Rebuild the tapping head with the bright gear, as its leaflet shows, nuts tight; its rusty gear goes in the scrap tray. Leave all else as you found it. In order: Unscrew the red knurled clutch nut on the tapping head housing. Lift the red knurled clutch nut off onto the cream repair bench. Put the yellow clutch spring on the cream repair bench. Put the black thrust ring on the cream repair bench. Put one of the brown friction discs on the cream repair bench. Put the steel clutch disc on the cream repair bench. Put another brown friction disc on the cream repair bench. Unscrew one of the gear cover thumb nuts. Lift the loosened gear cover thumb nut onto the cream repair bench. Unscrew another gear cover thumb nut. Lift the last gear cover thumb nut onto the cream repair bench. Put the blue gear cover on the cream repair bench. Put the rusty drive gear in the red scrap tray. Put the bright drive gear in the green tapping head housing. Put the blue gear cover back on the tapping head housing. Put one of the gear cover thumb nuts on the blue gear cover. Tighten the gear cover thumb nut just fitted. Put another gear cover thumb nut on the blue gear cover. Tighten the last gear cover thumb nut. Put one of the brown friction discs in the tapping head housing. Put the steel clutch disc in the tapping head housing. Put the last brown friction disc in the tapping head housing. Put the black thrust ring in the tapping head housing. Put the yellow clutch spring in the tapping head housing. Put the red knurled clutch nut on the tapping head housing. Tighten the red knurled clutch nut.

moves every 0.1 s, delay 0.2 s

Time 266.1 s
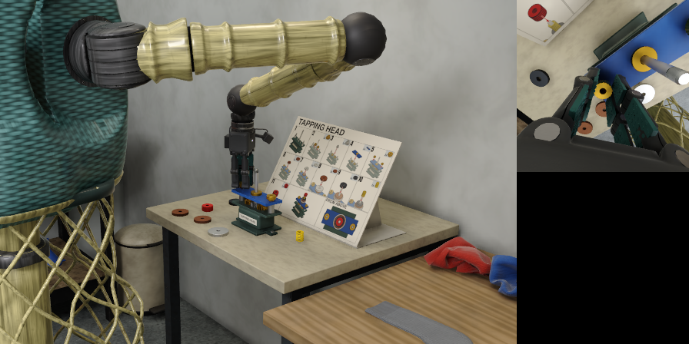C517 R488651733500600500473500404022e556542647

R500500501501550499500e501510496
R500500501500550499500e501512496
R500500501501550500500
R500500501501549500500e500512495
R500500501500549500500
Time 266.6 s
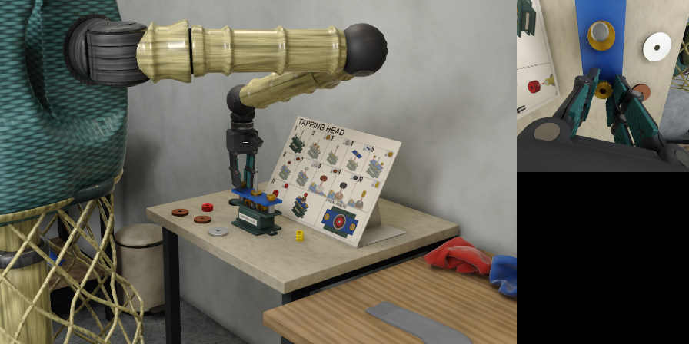C517 R488651733500600500403500476022e556548644

R500500501500550500500e500512496
R500500501500550499500
R500500501500550499500e501512495
R500500501500550499500
R500500501500550499500e500511497
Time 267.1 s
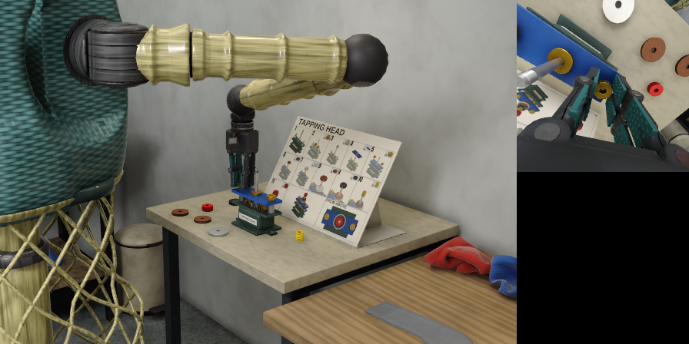C517 R488651733500600500424500565022e557554642

R500500501500550499500
R500500501500550499500e500512496
R500500501500550499500
R500500501500550500500e499511497
R499500501500546500500
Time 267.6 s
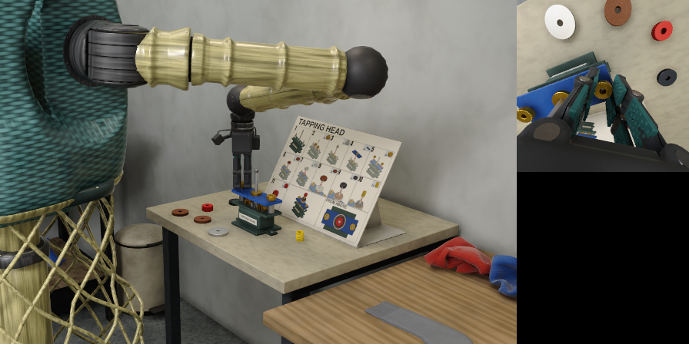C517 R488651733500600500509500600022e557560640

R499500501500528499500e500507498
R499500501500510500500
hold
hold
R500500501500499500512
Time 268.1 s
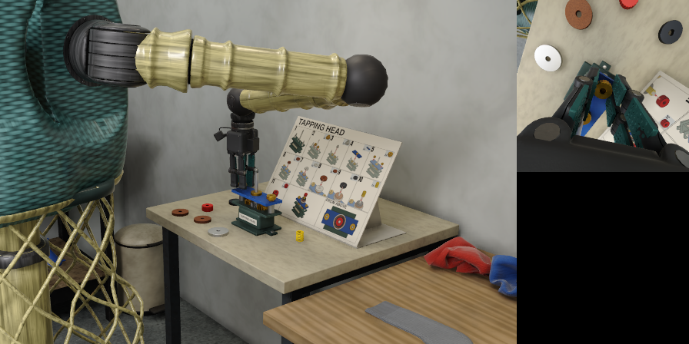C517 R488651733500600499560501580022e556564638

hold
hold
hold
R499500499500496500500
R499500499500479500500
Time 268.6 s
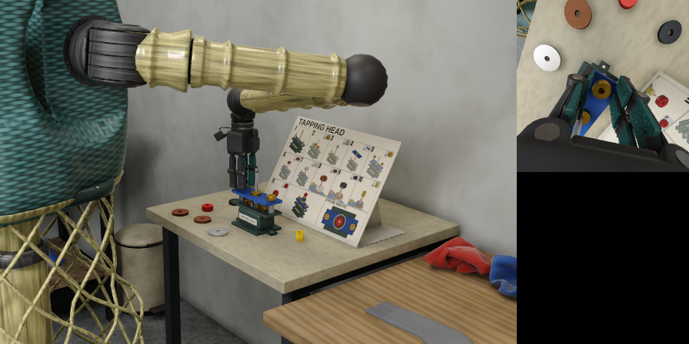C517 R489651733500600499560501580034e556564638

R499500500500460500500e501492502
R499500501500452500500
R500500500500450500500e500491504
R500499500500450500500
R500499500500450500500e500489504
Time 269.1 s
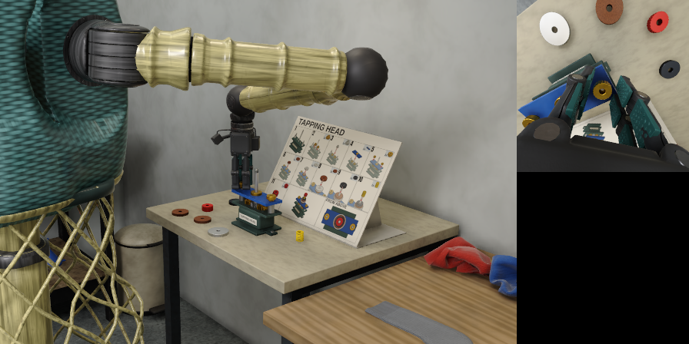C517 R488651733500600500503500600034e556561640

R500499500500450500500
R499500500500451500500e500489504
R499500500500451500500e500492503
R500500500499450500500e500492504
R500499500499450500500
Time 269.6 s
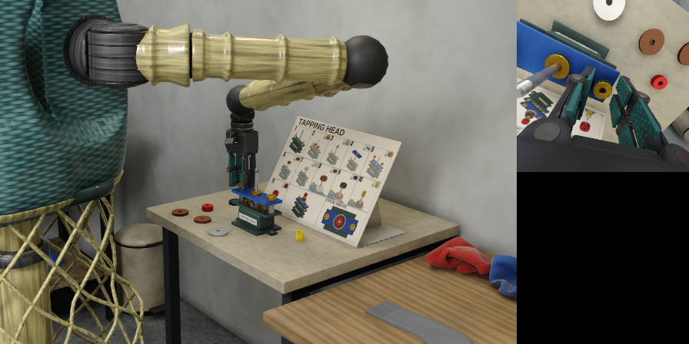C517 R488651733500600500420500560034e557554641

R500499501500450500500e499488503
R500499501500450500500e501492503
R499500500500450500500
R499501500500450500500e499491505
R500500500500451500500
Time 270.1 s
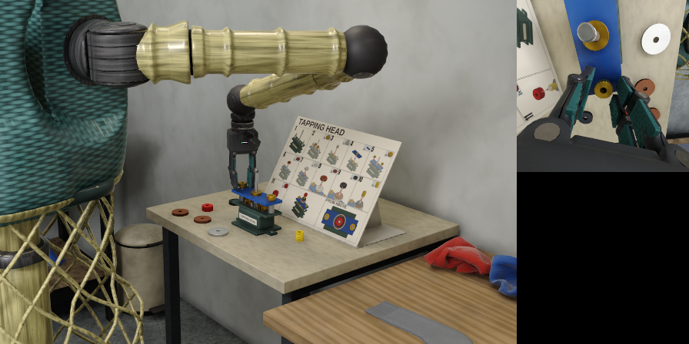C517 R488651733500600500405500469034e556549644

R500500500500451500500e499490504
R500499500500450500500e499489504
R499499500500450500500e499490504
R499499500500450500500e499490504
R500499501500450500500e498490506
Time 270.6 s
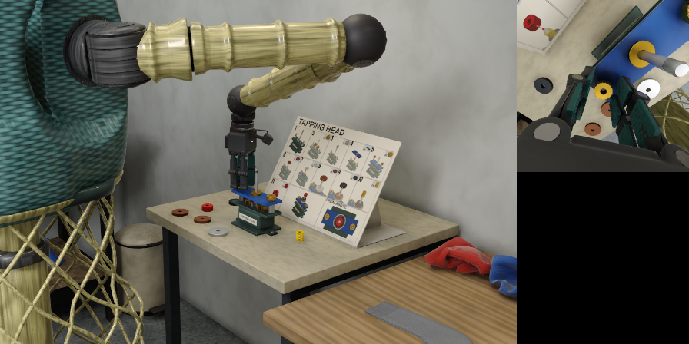C517 R488651733499600500470500405034e556543646

R500500500500451500500e498492505
R500500500500451500500
R500500500500450500500e497490507
R499499500500450500500e498492505
R499500500500450500500e498492505
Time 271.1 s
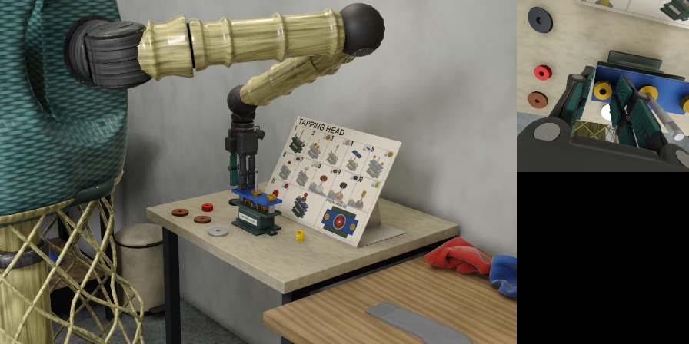C517 R489651733499600500560501420034e555538649

R500500500500450499500e497491507
R500499500500450500500e497490506
R500499500500450500500e497492505
R500500500500464500500
R499500500500484500500
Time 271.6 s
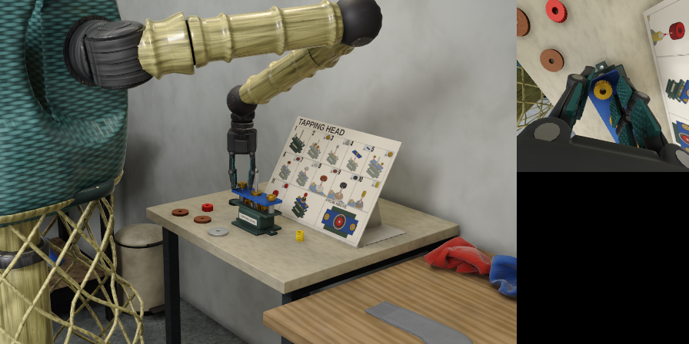C517 R488651733500600500600500504034e554532652

hold
R500500500500500500466
hold
hold
hold
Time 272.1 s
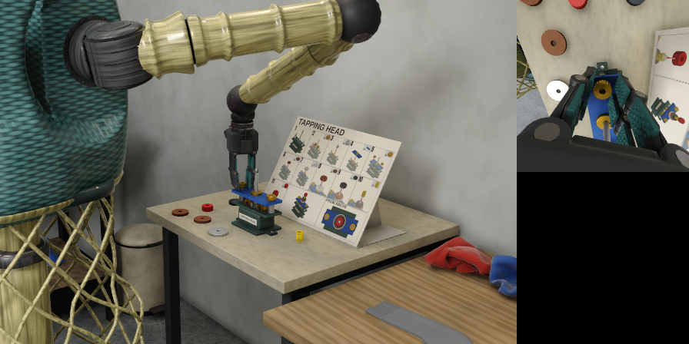C517 R488651733500600500596500527023e553531653

hold
R500500501500514500500e500504500
R500500501500534500500e502506497
R500500501500546500500e502510496
R500500501500550500500e503510494
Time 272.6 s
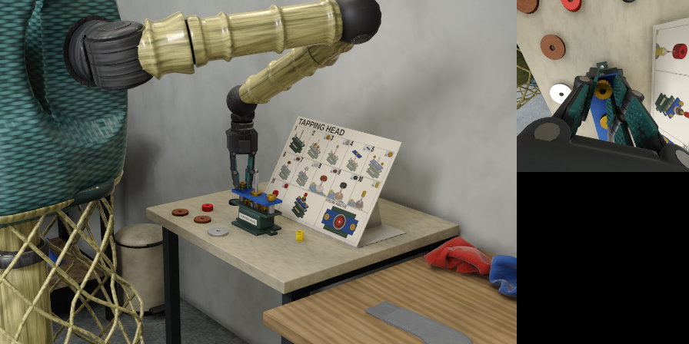C517 R488651733500600500599500511022e553531653

R500500500500550500500e503510493
R500500501500550500500e502511495
R500500501500550500500
R500500501501550500500e501509496
R500500501500549500500e502510495
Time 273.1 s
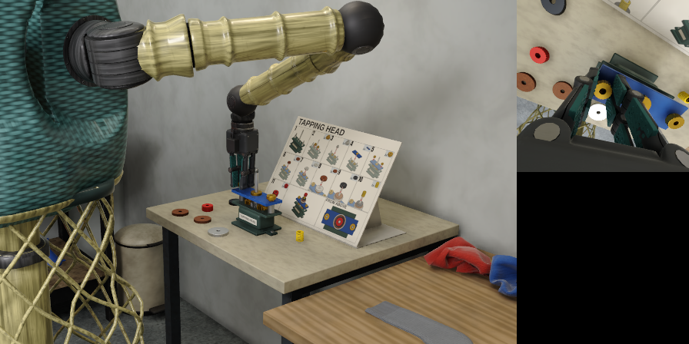C517 R488651733500600500567500426022e555537650

R500500501500549500500e502511495
R500500501501550500500e502511493
R500500501501550500500e502510493
R500500501500550500500e501510496
R499500501500550499500e502512495
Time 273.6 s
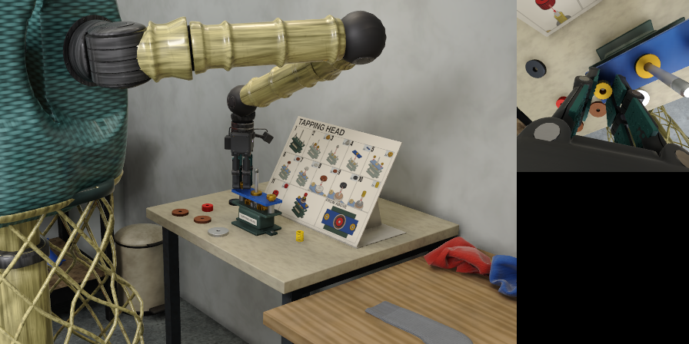C517 R488651733499600500479500402022e556542647

R499500501501550499500
R500500501501550500500e501509495
R500500501501550500500e501512494
R500500501501550500500
R500500501501550500500
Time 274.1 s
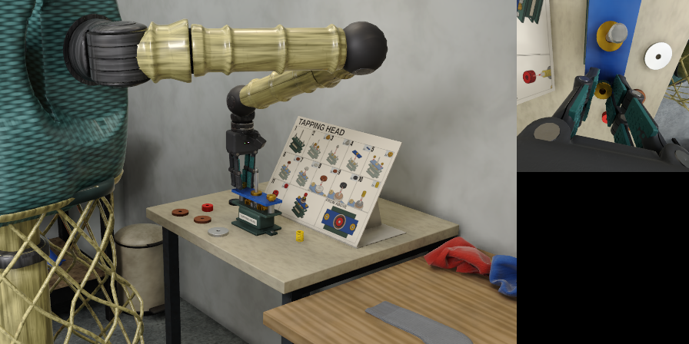C517 R488651733500600500408500461022e556547645

R500500501500549500500e500512496
R500500501500549499500e501515494
R500500501501550499500e500515495
R500500501501550500500
R500500501500550500500e500510496
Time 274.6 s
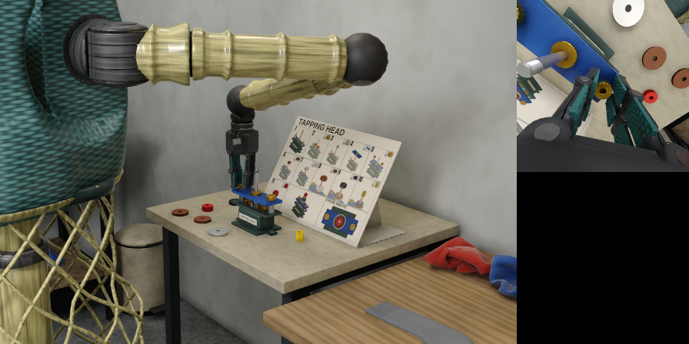C517 R488651733500600500415500552022e557553642

R500500501500550500500e500512495
R500500501500550499500
R500500501500550499500e500510497
R500500501500550499500e500513495
R500500501500550499500
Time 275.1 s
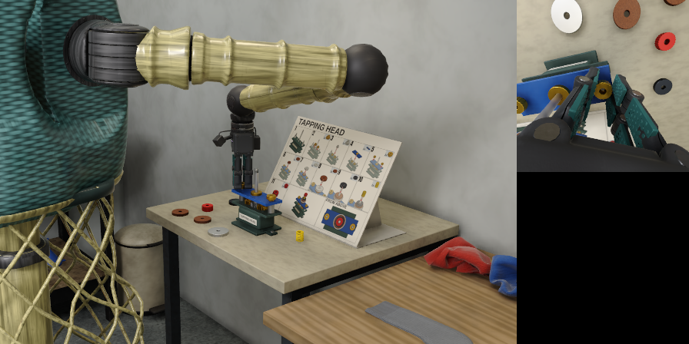C517 R488651733500600500484500599022e557559640

R500500500500543500500e499509497
R500500501500524500500
hold
R500500500500501500500
hold
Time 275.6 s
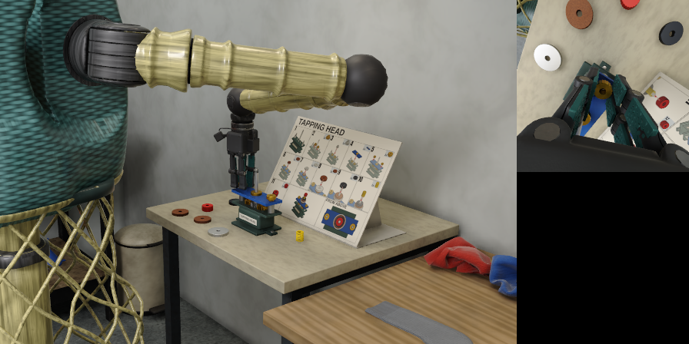C517 R488651733500600499559501581022e556564638

hold
R500500500500500500512
hold
hold
R499500500
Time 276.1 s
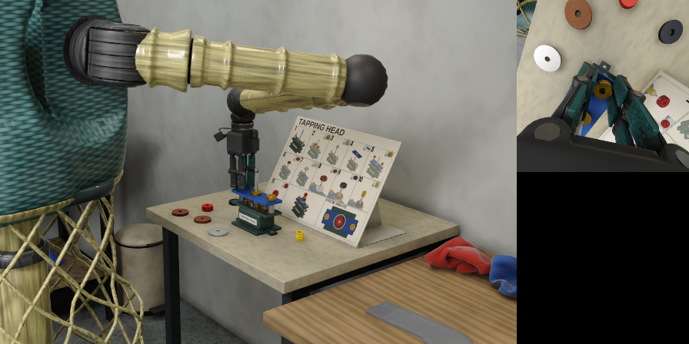C517 R489651733500600500560501580033e556564638

R499500500500493500500
R499500500500474500500e500495503
R499499501500457500500e501492503
R499499501500451500500
R500499500500451500500e501488503
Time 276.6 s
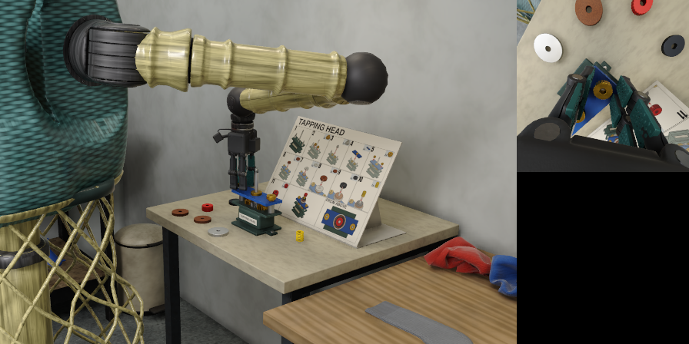C517 R488651733500600500536501593034e556563638

R500500500500450500500e500492503
R500500500500450500500
R499500500500450500500e500489505
R499499500500450500500
R500499500500451500500e500489503
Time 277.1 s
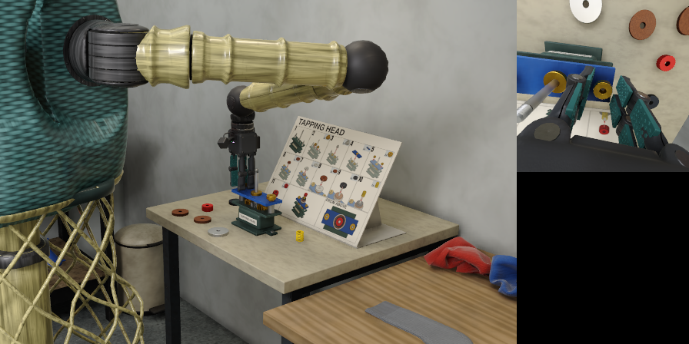C517 R488651733500600500445500584034e557557641

R500499501500451500500e499491505
R500500500500450500500e499491505
R500500500500450500500e499491504
R500499500500450500500
R500499500500450499500e499490505
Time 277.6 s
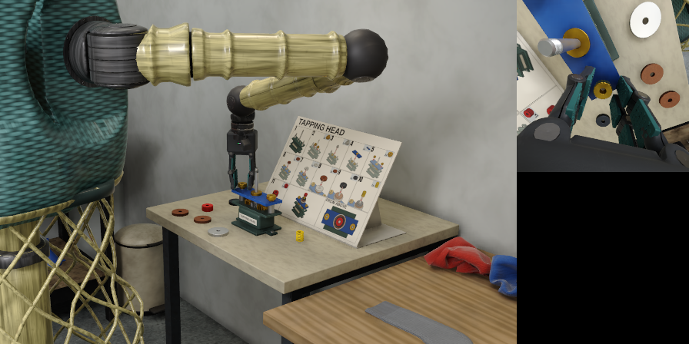C517 R488651733500600500400500503034e556551643

R499501500500450499500
R499500501500451500500e499490505
R500499500499451500500e499492504
R500499500499450500500
R500500500500450500500e499489504
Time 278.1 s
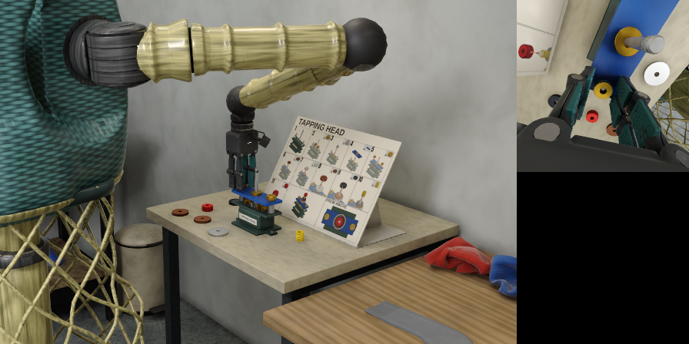C517 R488651733500600501439500421034e556545646

R500500501500450500500e499491504
R499500500500450500500e499490504
R499500500500450500500e499490504
R500499500500451500500e497491506
R500499500499451500500e499490504
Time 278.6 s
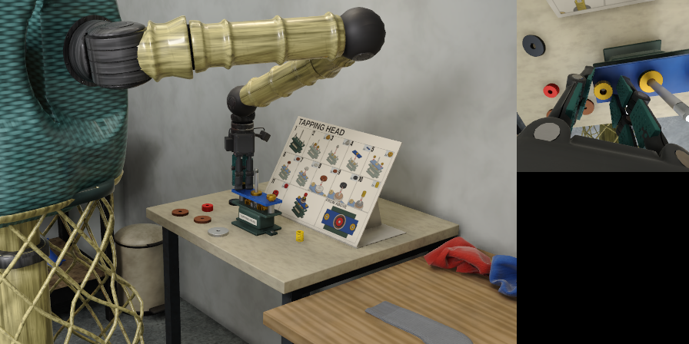C517 R488651733500600500530501405034e555540648

R499499500499450500500
R500500500500450500500e498490505
R500500500500450500500e498493504
R499500500500450500500e498492505
R500500500500452500500e497491506
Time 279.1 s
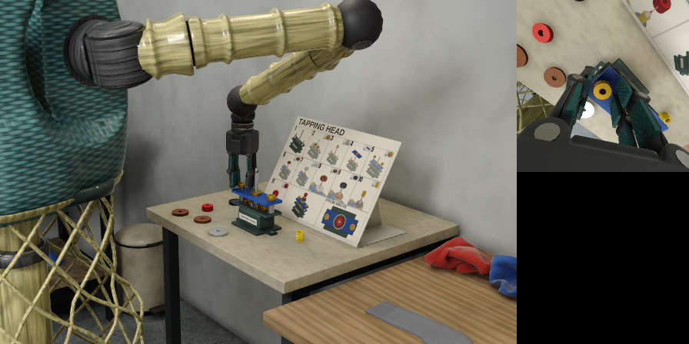C517 R488651733500600500595500469034e554534651

R500499501500468500500
R499499501500487500500
hold
R500500499500500500466
hold
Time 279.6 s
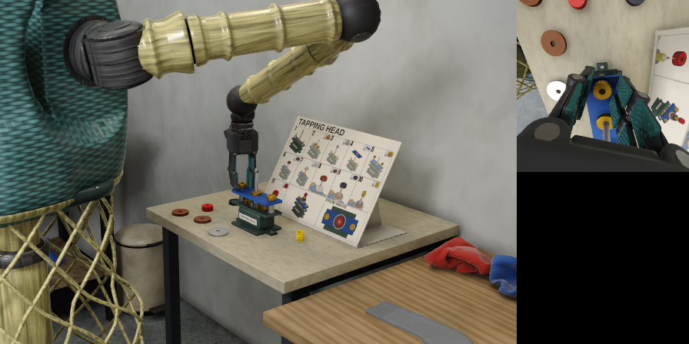C517 R488651733500600500596500527034e553530653

hold
hold
R500500501500502500500
R500500501500518500500e501506498
R500500501500537500500
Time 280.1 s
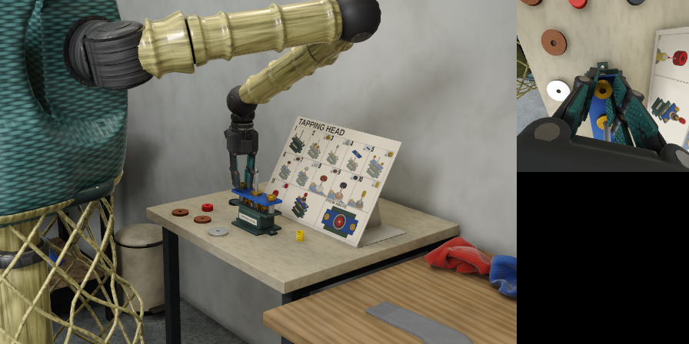C517 R488651733500600500596500527022e553530653

R500500501500547500500e502510496
R500500501500550500500e503512494
R500500501500551500500e502512495
R500500501500550500500
R500500501500550500500e502511495
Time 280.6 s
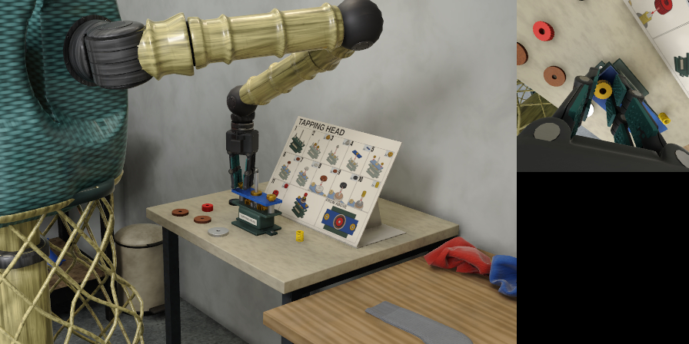C517 R488651733500600500589500454022e554534651

R500500501500550500500
R500500501500550500500e502510495
R500500501500550500500e502512494
R500500501500550500500e502511494
R500500501500550500500e501511496
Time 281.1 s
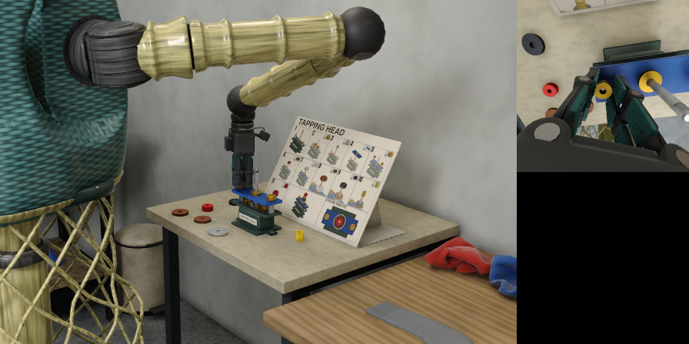C517 R488651733500600500513500401022e555540648

R500500501500550500500
R500500501500550500500e501512495
R500500501500549500500
R500500501501549499500e501510496
R500500501500550499500e502512495
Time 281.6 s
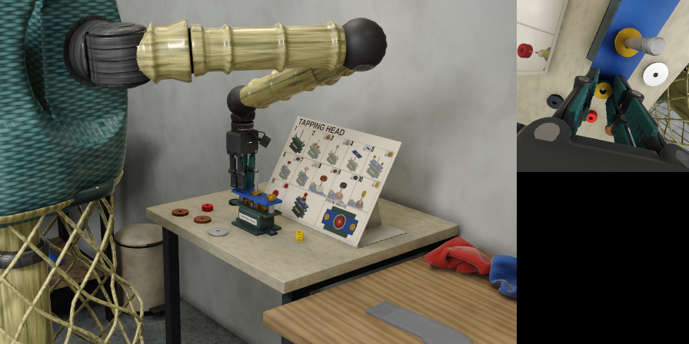C517 R488651733500600500426500432022e556545645

R500500501500550500500
R500500501500550499500e501510496
R500500501500550499500
R500500501500550499500e501510496
R500500501500550499500e501512495
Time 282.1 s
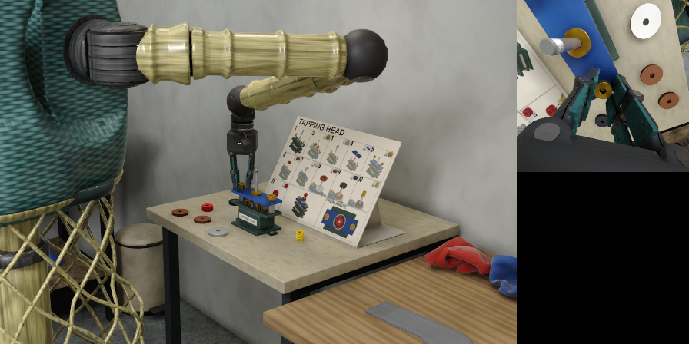C517 R488651733500600500402500521022e556551643

R500500501500550499500
R500500501500550499500e500511497
R500500501500550499500
R500500500500549500500e500511495
R500500501500549500500e500512495
